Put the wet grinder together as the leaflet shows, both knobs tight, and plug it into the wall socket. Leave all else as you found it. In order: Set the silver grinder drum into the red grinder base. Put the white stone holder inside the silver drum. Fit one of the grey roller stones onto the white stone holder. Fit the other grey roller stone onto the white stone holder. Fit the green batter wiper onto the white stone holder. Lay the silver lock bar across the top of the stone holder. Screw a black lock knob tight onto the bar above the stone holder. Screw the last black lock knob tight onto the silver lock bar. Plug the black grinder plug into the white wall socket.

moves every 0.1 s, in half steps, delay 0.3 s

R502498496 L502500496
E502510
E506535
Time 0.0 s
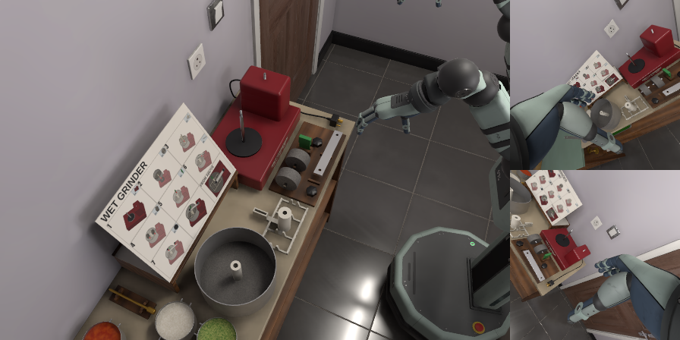C556 R603681500499600500402499520080t513490603i518589604m503590605r489590602e668692486 L564689401501600499598499479081t513510603i518411604m503411605r489410602e637694377

R503500498 E512569
E517600
E520615
E519610
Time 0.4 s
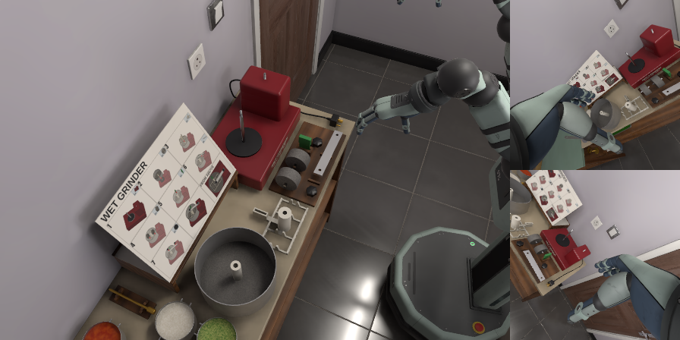C556 R603680500499600500402499520080t513490603i518589604m503590605r489590602e667692486 L564689400501600499598499479081t513510603i518411604m503411605r489410602e637694377

E515585
hold
hold
L504500498
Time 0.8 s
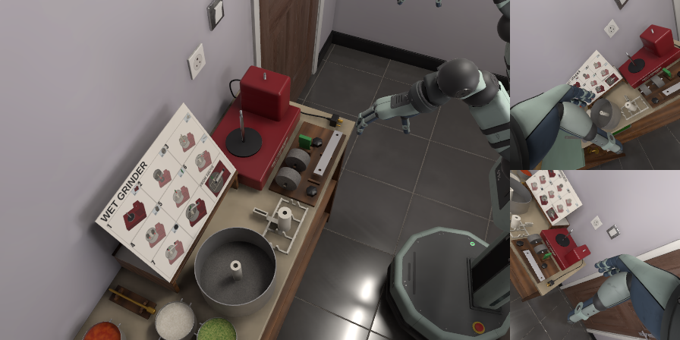C556 R603681500499600500402499520080t513490603i518589604m503590605r489590602e668692486 L564689400501600499598499479081t513510603i518411604m503411605r489410602e637694377

hold
hold
hold
hold
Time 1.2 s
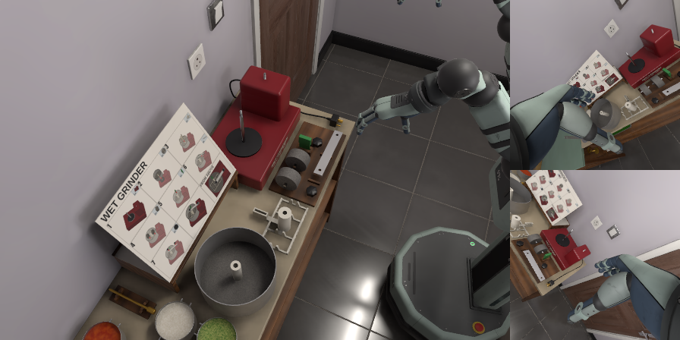C556 R603681500499600500402499520080t513490603i518589604m503590605r489590602e668692486 L564689401501600499598499479081t513510603i518411604m503411605r489410602e637694377

R503498496 L503498496
R503490496e496492500 L503490496e497494499
R503478496e496482500 L503480496e498480501
R503466496e497468499 L503468496e498468501
R503458496e496462500 L504458498e494464501
R503448496e490460498 L503448496e483466502
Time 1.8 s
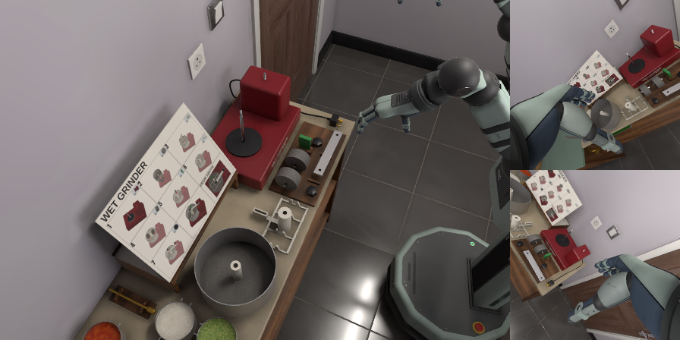C556 R603679500499600500402499520080t513490603i518589604m503590605r489590602e667691486 L564688401501600499598499479081t513510603i518411604m503411605r489410602e637694377

R501442497e485460497 L503444496e476470501
R501448497e490460498 L501450497e484466499
R501456497e496460500 L503456496e493460499
R503458496e496460500 L503458496e496460500
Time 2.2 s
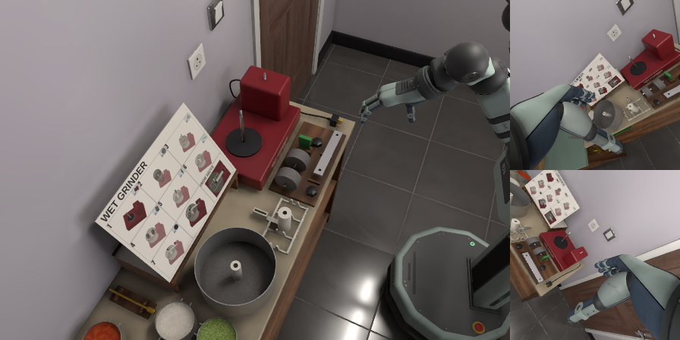C556 R603670500499600500402499520080t513490603i518589604m503590605r489590602e667684486 L564678401501600499598499479081t513510603i518411604m503411605r489410602e636686377

R505458497e498458501 L505458497e500458500
R504456498e497458499 L504458498e498458501
R503456496e496458500 L503456496e496460500
R503454496e496458500 L503456496e494460501
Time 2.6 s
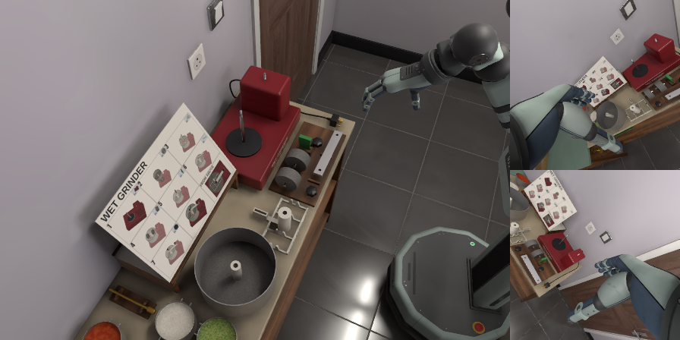C556 R603660500499600500402499520080t513490603i518589604m503590605r489590602e666675485 L564668401501600499598499479081t513510603i518411604m503411605r489410602e634678377

R503456496e496458500 L503458496e496458500
R503456496e496458500 L503458496e498460501
R503458496e498458501 L504458498e500458500
R503458496e498458501 L503458496e500458500
